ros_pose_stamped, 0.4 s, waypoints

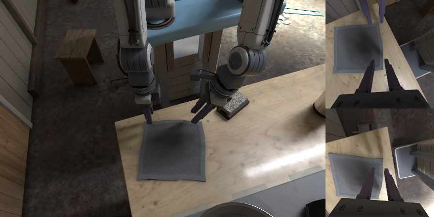R 572 -298 57, 0 0 -100, -95 32 0, 27. L 616 -163 58, -14 -40 -91, -95 32 0, 27. Camera 952 -323 622, -57 10 -82, 28 96 -7
right_pose: {position: {x: 0.5720, y: -0.2980, z: 0.0565}, orientation: {x: 0.584, y: -0.812, z: 0.000, w: 0.000}}
right_gripper: {position: 0.0268}
left_pose: {position: {x: 0.6160, y: -0.1632, z: 0.0580}, orientation: {x: 0.568, y: -0.794, z: 0.126, w: 0.176}}
left_gripper: {position: 0.0273}

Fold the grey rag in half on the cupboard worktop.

right_pose: {position: {x: 0.5711, y: -0.2981, z: 0.0155}, orientation: {x: 0.583, y: -0.812, z: -0.001, w: 0.000}}
left_pose: {position: {x: 0.6152, y: -0.1635, z: 0.0176}, orientation: {x: 0.568, y: -0.794, z: 0.126, w: 0.176}}
